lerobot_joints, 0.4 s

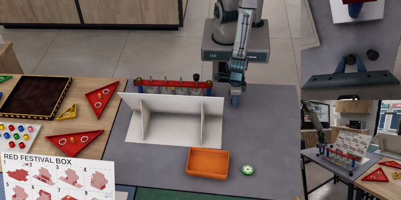R joints -20 35 -15 123 21 24 78, 470 53 16, 0 0 -100, -100 -1 0, 31. Torso joints 527. Base. Camera 1676 6 1202, -69 -21 -69, -19 98 -10
{"j1.pos": -20.0, "j2.pos": 35.4, "j3.pos": -14.8, "j4.pos": 123.2, "j5.pos": 20.8, "j6.pos": 23.9, "j7.pos": 77.8, "grip.pos": 28, "t1.pos": 526.7, "forward.pos": 0.0, "left.pos": 0.0, "turn_left.pos": 0.0}

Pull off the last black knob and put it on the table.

{"j1.pos": -20.7, "j2.pos": 33.8, "j3.pos": -15.8, "j4.pos": 123.3, "j5.pos": 20.2, "j6.pos": 25.4, "j7.pos": 78.3, "grip.pos": 42, "t1.pos": 526.9, "forward.pos": 0.0, "left.pos": 0.0, "turn_left.pos": 0.0}
